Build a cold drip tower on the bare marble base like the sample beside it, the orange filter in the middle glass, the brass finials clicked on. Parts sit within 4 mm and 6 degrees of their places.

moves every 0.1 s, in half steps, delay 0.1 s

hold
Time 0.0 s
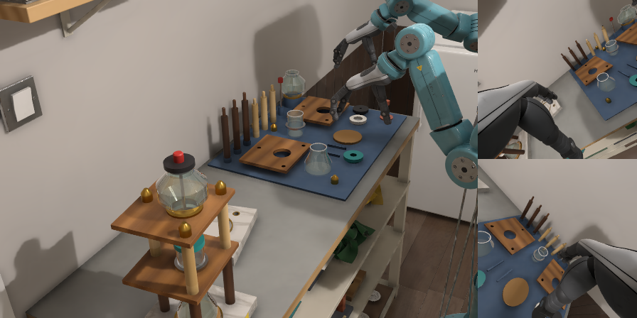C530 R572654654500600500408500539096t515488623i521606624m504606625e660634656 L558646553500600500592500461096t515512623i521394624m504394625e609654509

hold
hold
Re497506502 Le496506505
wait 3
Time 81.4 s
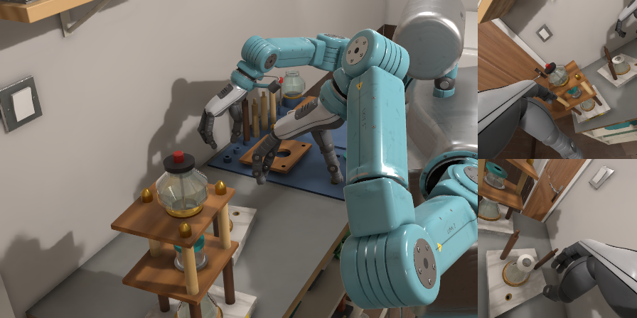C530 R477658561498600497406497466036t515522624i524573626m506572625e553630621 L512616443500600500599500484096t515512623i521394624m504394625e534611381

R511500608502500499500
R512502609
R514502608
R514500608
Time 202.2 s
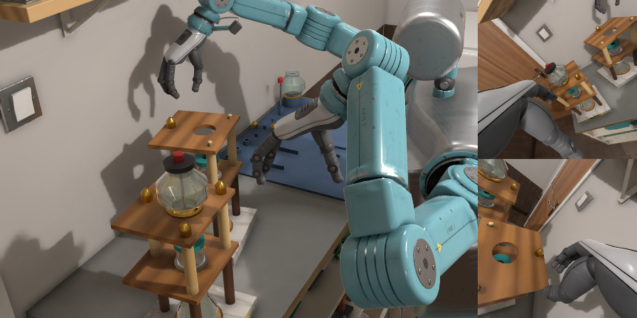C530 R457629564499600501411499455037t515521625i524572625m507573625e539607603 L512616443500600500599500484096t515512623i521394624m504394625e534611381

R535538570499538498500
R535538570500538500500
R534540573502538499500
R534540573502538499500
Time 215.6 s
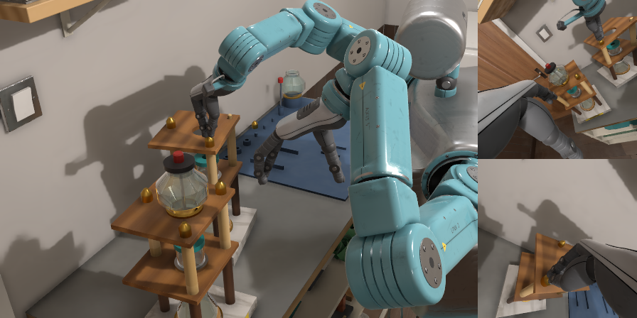C530 R471633519498600499436500577000t515543624i524549625m506551624e530593559 L513616443500600500599500484096t515512623i521394624m504394625e535611380

R496498500
R496492500i500501500
R497476499t501500500i501507502m501503501
R502458503t501488500i502515501m501514501
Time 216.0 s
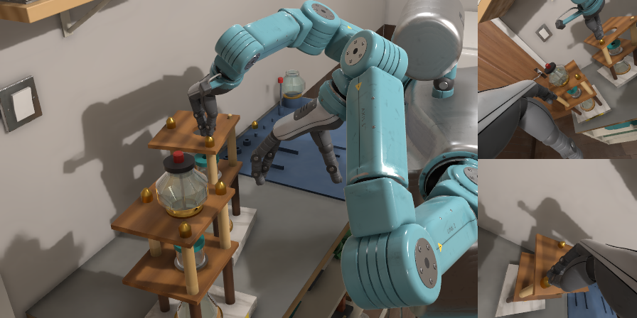C530 R470631519500600500436501577000t515542624i524549625m506551624e530593558 L512616443500600500599500484096t515512623i521394624m504394625e534611380

R510442524501504502500t501480501i500522501m500519501
R517444551499508503500t500480500i500519499m500518500e529454532
R524470579499512503500e540448562
R532502595498516504500e537464585
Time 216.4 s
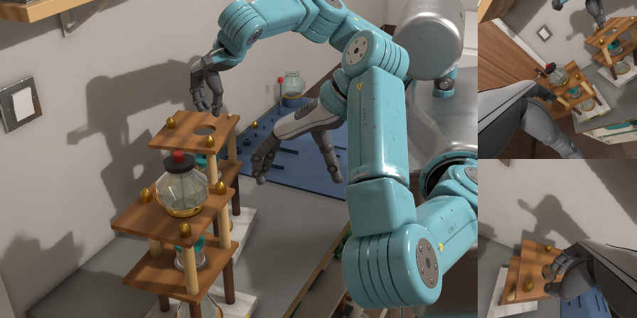C530 R474621529498600500440499580034t515522624i524571626m506571625e536585565 L512616443500600500599500484096t515512623i521394624m504394625e534611380

R535524600499518505500e532484595
R535532600500518504500e538488589
R534534599499516503500e541492583
R536534598499516503500e540502581
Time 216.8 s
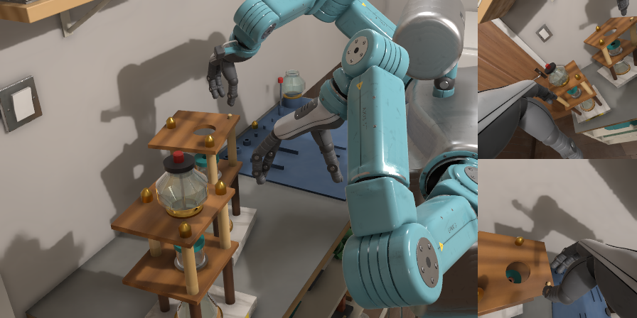C530 R480626548495600499449498586037t515521624i524572626m507573625e542582580 L512616443500600500599500484096t515512623i521394624m504394625e535611380

R534534599500516504500
R532534600500518504500
R528534600499518503500
R527534598499516503500e544524569
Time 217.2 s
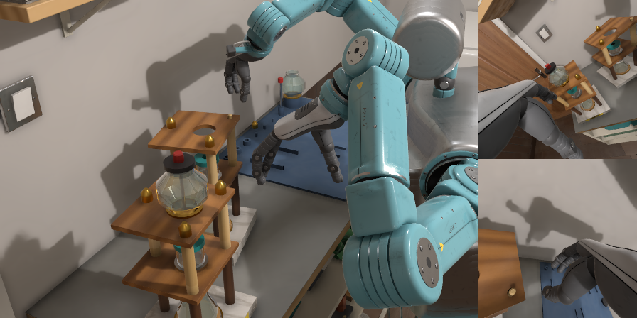C530 R487633569491600499461497592037t515520624i524572626m507573625e550584598 L512616443500600500599500484096t515512623i521394624m504394625e535611380

R525536599500516504500e546528565
R523534600500518504500e546532561
R520534603499518505500e546536557
R517534602499516505500e543546556
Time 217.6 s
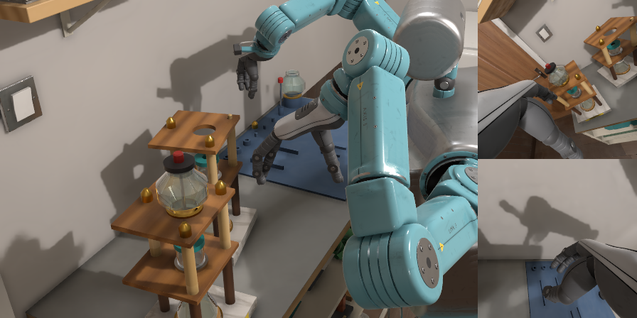C530 R492641590488599500472497596037t515520624i524572626m507573625e560591612 L512616443500600500599500484096t515512623i521394624m504394625e534611380

R515534603500516504500
R514536604500516504500
R509536604500518504500
R506534604500518504500
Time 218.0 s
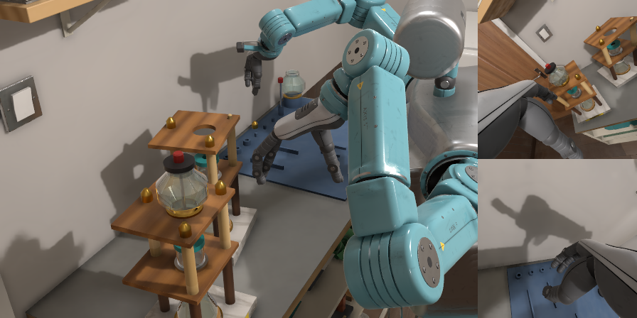C530 R496649616484599501486497599037t515520624i524572626m507573625e571603625 L512616443500600500599500484096t515512623i521394624m504394625e535610380

R504534603500516504500e535532523
R504534603500516504500
R501534602500516504500
R499536603499518505500
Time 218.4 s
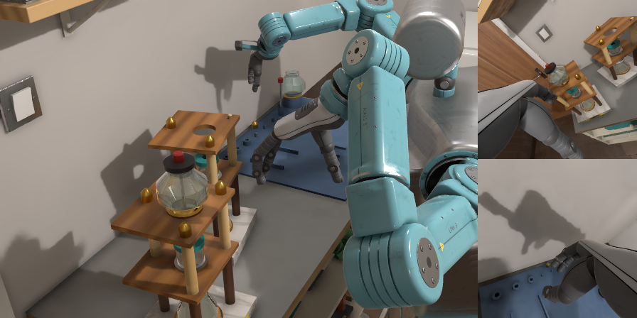C530 R496657638481598502498497600037t515520624i524572626m507573625e577610629 L513616443500600500599500484096t515512623i521394624m504394625e535611380

R497534604500518507500e507540512
R497534604501516506500e501538509
R496536603500516504500
R496540598500516504500
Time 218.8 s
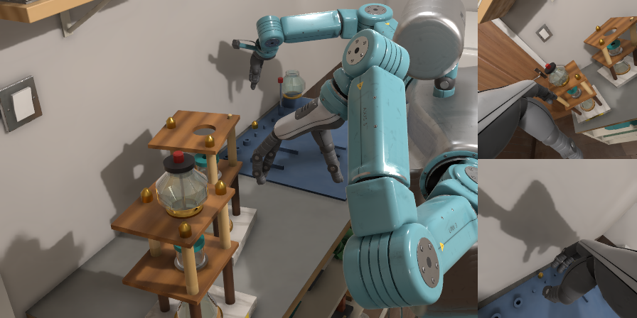C530 R496664660478597504511498599037t515520624i524572626m507573625e577617631 L513616443500600500599500484096t515512623i521394624m504394625e534611380

R495554589500514504500
R498570578500512504500
R498586559500510504500
R497598542500506504500e473526493
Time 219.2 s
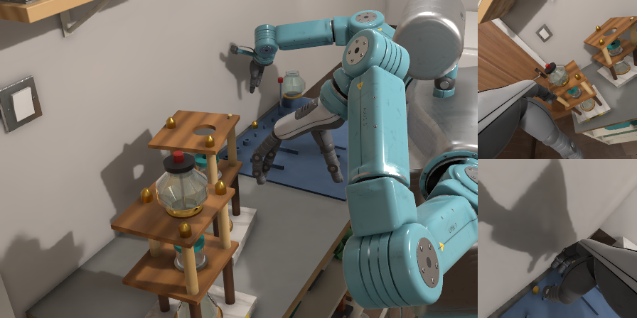C530 R496679678476597506520499598037t515520624i524572626m507573625e572622630 L512616443500600500599500484096t515512623i521394624m504394625e535611380

R497600523502504503500e471534494
R498592513501502502500
R500572504
R500548500
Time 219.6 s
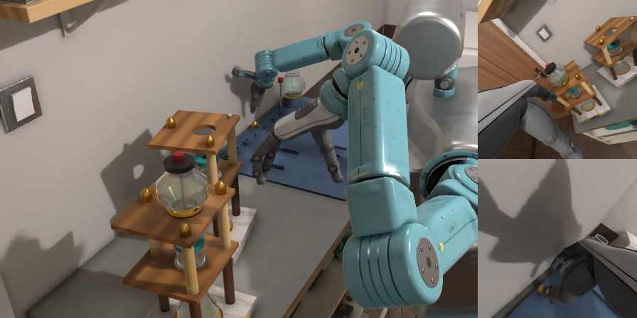C530 R495698681475597506522499598037t515520624i524572626m507573625e567629629 L512616443500600500599500484096t515512623i521394624m504394625e535611380

R499524498
hold
hold
hold
R499512498499502503500
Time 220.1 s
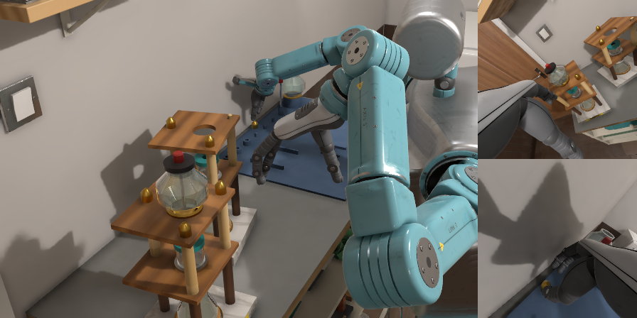C530 R495701681475597507522499598037t515520624i524572626m507573625e566630628 L512616443500600500599500484096t515512623i521394624m504394625e535611380

R501524497t500502500i500496499m500498500
R501534497499500503500t500505500i500494499m500496500
R499534498i500495500m500496500
R499530498t500504500i500496500m500496500
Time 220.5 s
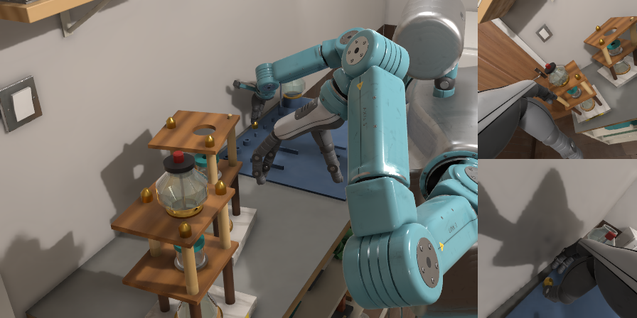C530 R495706681473596506522500597031t515523624i524568625m507570625e565633628 L512616443500600500599500484096t515512623i521394624m504394625e535611380

R500522500t500503500i500496500m500496500
R500512500t500503500i500495500m500496500
Rt500503500m500496500
Rt500503500i499496500m500496500
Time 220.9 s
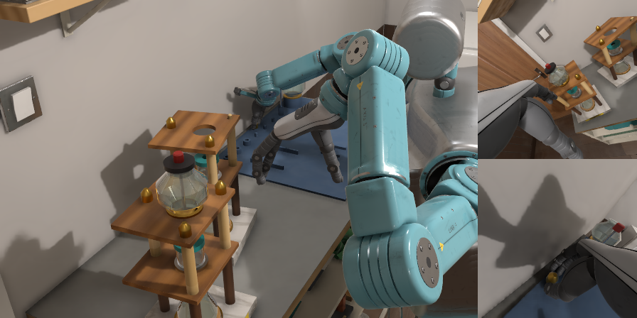C530 R495710681473596506522500597022t515527624i524563625m506566625e565635627 L512616443500600500599500484096t515512623i521394624m504394625e535611380

Rt500503500i499495500m500496500
Rt500504500i500495500m500496500
Ri500501500m500496500
Rt500499500i500501500m500496500
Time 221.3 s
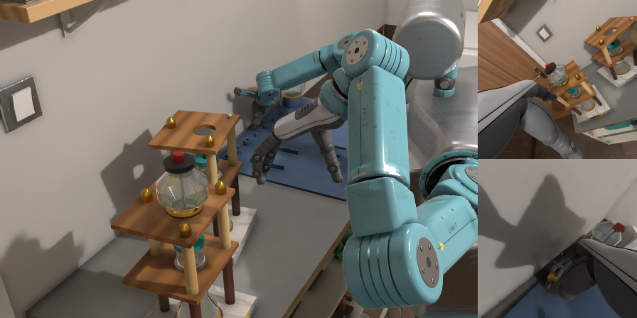C530 R495710681473596506522500597016t515529624i524560626m506562625e565635627 L512616443500600500599500484096t515512623i521394624m504394625e535611380

Rt500501500i499498500m499500500
Rt501511497i499492498m500496498
Rt502522493i498488496m499492496
Rt502527490i498487495m500489495
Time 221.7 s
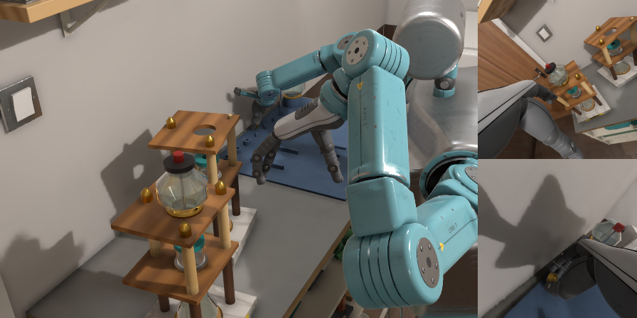C530 R495710681473596506522500597015t515529624i524559626m506560625e565635627 L512616443500600500599500484096t515512623i521394624m504394625e535611380

hold
Ri497487495m499489495
Rm499488494
hold
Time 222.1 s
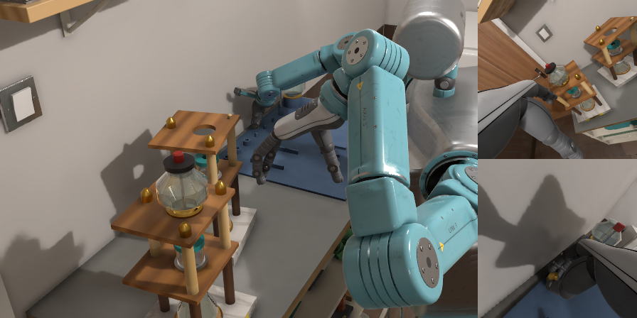C530 R495710681473596506522500597012t515532624i524558625m507560625e565635627 L512616443500600500599500484096t515512623i521394624m504394625e535611380

R500496500
R500480500
R500460496
R497442479500498500500e524466509
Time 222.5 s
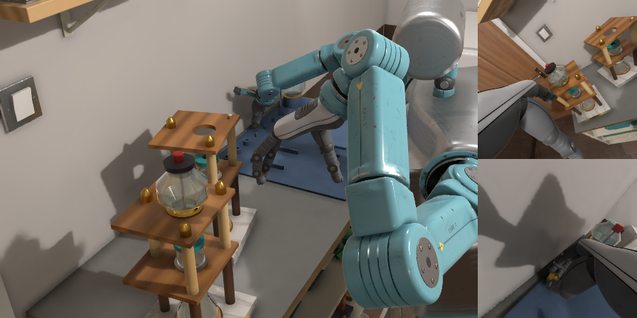C530 R495709681473596506522500597012t515532624i523558625m507560625e565634628 L512616443500600500599500484096t515512623i521394624m504394625e535611380

R495430456500494500500e531460512
R492432432500488500500
R491440415500484500500
R490444406500484500500
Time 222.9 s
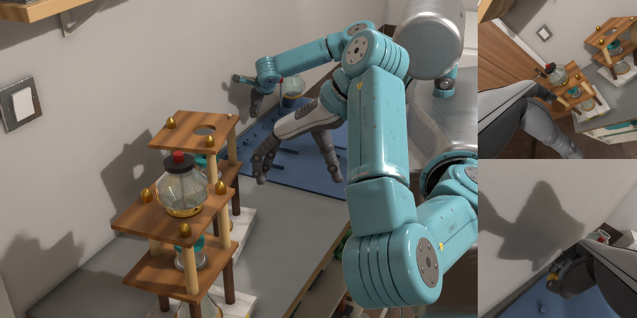C530 R494695672473596505518500598012t515532624i523558625m507560625e571627630 L512616443500600500599500484096t515512623i521394624m504394625e534611380

R489444404500484500500
R489446404499484498500e510478501
R489446404497484499500t504524491i498486495e499476498
R489446404499484498500e492476495
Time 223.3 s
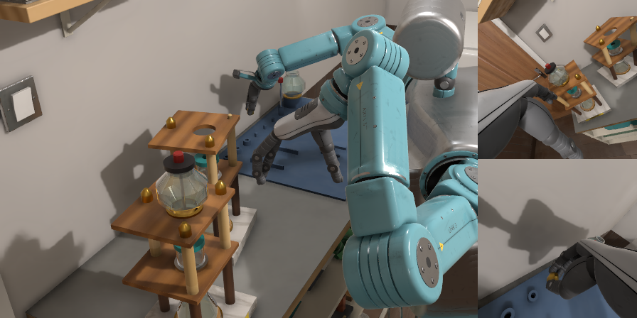C530 R492682649472596502505499600012t515532624i523558625m507560625e576622631 L512616443500600500599500484096t515512623i521394624m504394625e534611380

R489446404499484498500
R489446404497484499500
R489446404500484500500
R489446404500484500500
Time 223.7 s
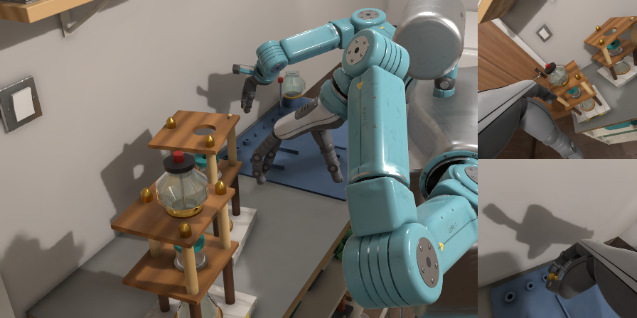C530 R489670628472596498493500600012t515532624i524558626m507560625e572617629 L513616443500600500599500484096t515512623i521394624m504394625e534611380

R489446404499484498500e470462481
R489446404499484498500
R489444404500484500500
R490446406498484501500
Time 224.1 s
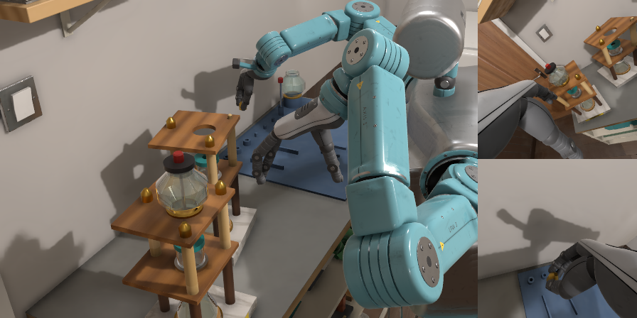C530 R487658607473596495481499598012t515532624i524558626m507560625e565610625 L513616443500600500599500484096t515512623i521394624m504394625e535610380

R490446406497484499500e463460466
R490446406499484498500e461454458
R489444404500484500500
R489444404500484500500
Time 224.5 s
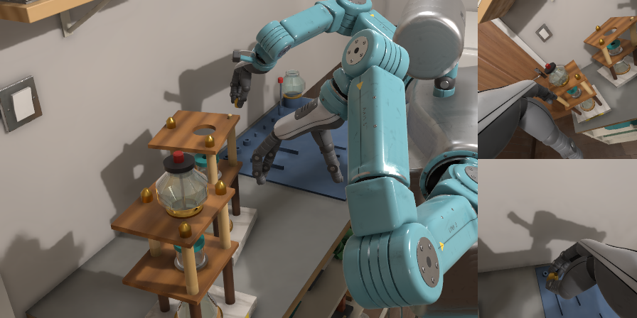C530 R485646587474596492470500595012t515532624i524558626m507560625e557601616 L512616443500600500599500484096t515512623i521394624m504394625e534611380

R488444407500484500500
R488446407500484500500
R490446406500484500500e468462442
R491454407498484501500e472464442
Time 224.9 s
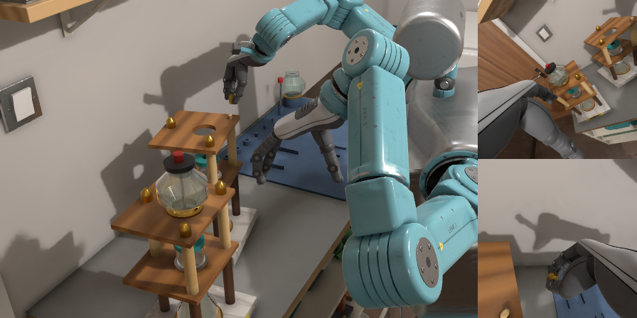C530 R483636569475596489460499592012t515532624i524558626m507560625e550595608 L512616443500600500599500484096t515512623i521394624m504394625e534611380

R491466415498486501500e474472446
R492494444500490500500e481488465
R496518474499494498500
R499520494
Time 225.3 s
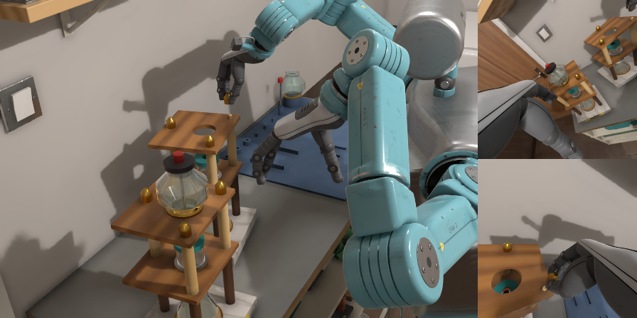C530 R481629552476596487451499587012t515532624i524558626m507560625e545589597 L512616443500600500599500484096t515512623i521394624m504394625e535611380

hold
hold
hold
R502502499504500502500
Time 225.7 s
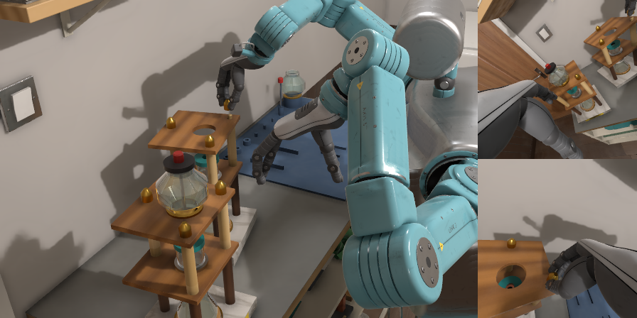C530 R481632551476596486450500587012t515532624i524558626m507560625e544590597 L513616443500600500599500484096t515512623i521394624m504394625e534611380

R503504498506500506500
R502504496508500505500
R502504499508500505500
R502508499
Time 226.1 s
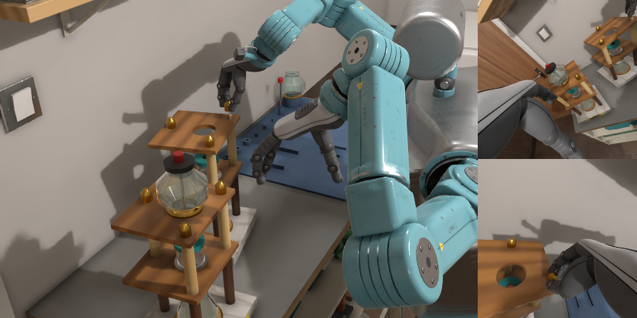C530 R481633550473596490450495587012t515532624i524558626m507560625e544590596 L513616443500600500599500484096t515512623i521394624m504394625e534611380

R502512499
R500516500
R500516500
R500516500
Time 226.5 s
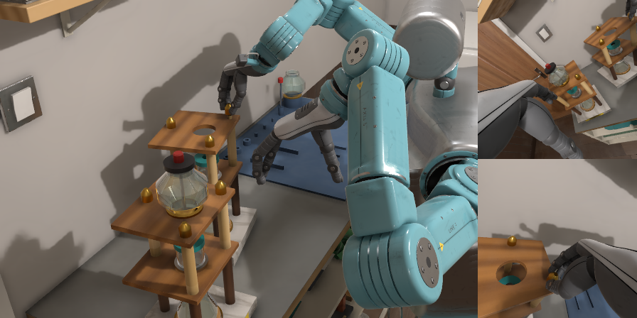C530 R481635550472596491450493586012t515532624i524558626m507560625e543591596 L512616443500600500599500484096t515512623i521394624m504394625e534611380

R500514500
hold
hold
hold
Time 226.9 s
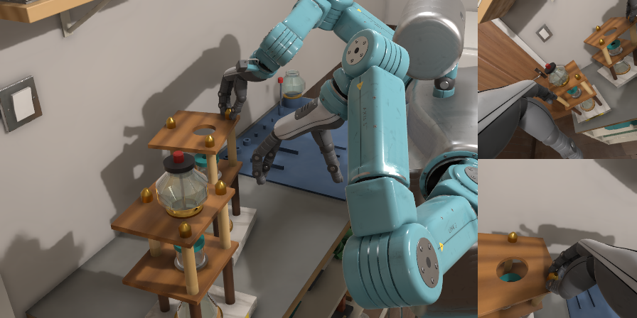C530 R481637550472596491450494586012t515532624i524558626m507560625e542592596 L513616443500600500599500484096t515512623i521394624m504394625e534611380

Rt502512496i498493497m499494497
Rt499500500i500499500m500499500
Rt500499500i500501500m500501500
Rt500499500i500502500m500502500
Rt500499500i500502500m500503500
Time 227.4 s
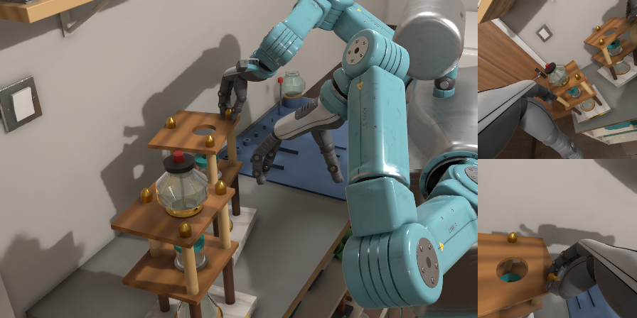C530 R481637550472596491450494586015t515530624i524560626m507561625e543592596 L513616443500600500599500484096t515512623i521394624m504394625e534611380

Rt500498500i500503500m500503500
Rt500493500i500510499m500508500
Rt500494500i500508499m500506500
Rt500497500
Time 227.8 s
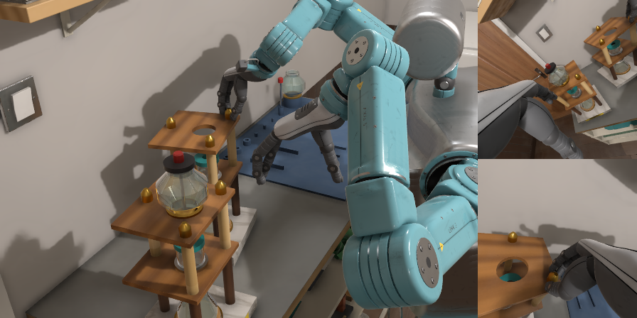C530 R481638550473596491450494586021t515528624i524564626m506565625e542592596 L512616443500600500599500484096t515512623i521394624m504394625e534611380

hold
R500494500
R500482500501500497500i499500500
R498478501503500493500
